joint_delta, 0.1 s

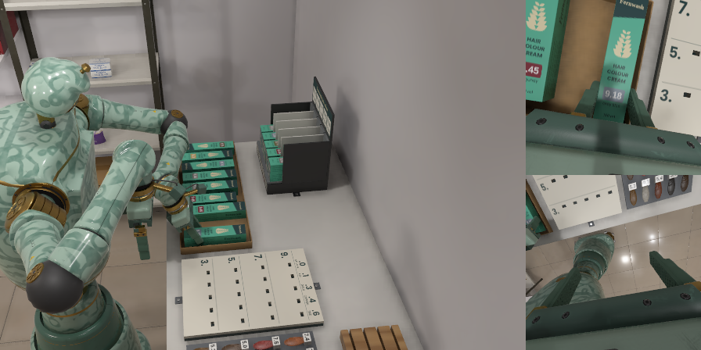R joints 137 69 -94 132 -105 132 -161, 302 -280 306, 0 0 -100, 0 -100 0, 110. L joints 78 18 -97 117 80 -112 138, 411 19 25, 42 -1 -91, -1 -100 1, 44. Torso joints 332. Base. Camera 439 -1199 1140, 11 80 -60, 99 -13 1

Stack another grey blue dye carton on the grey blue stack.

L540509517528560476519490 B500500500
